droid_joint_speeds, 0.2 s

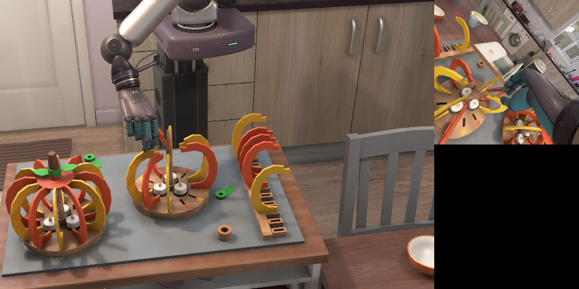R joints 10 52 -48 94 -82 -59 68, 548 -302 202, 13 -2 -99, 98 14 12, 10, tips 15 37 124, 21 61 124, 3 62 127, -10 40 66, -22 39 59. Torso joints 820. Base. Camera 1829 -633 1076, -77 31 -56, 37 93 1

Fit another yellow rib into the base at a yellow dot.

[-0.55, -0.21, -0.07, 0.15, -0.07, 0.47, 0.49, 0.84, 0.000, -0.014, -0.001, 0.005, -0.005, 0.005, 0.012, 0.005, -0.005, 0.000, 0.000, 0.000, 0.000, 0.000, 0.000, 0.000, 0.000, 0.000, 0.00]
